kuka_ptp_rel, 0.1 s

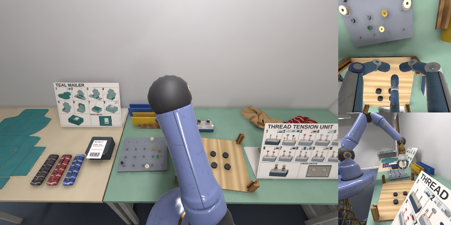R joints -17 33 -31 110 23 43 29, 491 -61 120, -1 -1 -100, 56 -83 1, 23, tips 0 -19 132, 17 10 133, -17 10 133. Torso joints 580. Base. Camera 18 126 788, 69 -22 -69, -31 -95 0

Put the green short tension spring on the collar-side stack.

PTP_REL {A1 -2.69, A2 0.41, A3 0.43, A4 1.99, A5 1.15, A6 -2.37, A7 3.52}
GRIP(23.6)
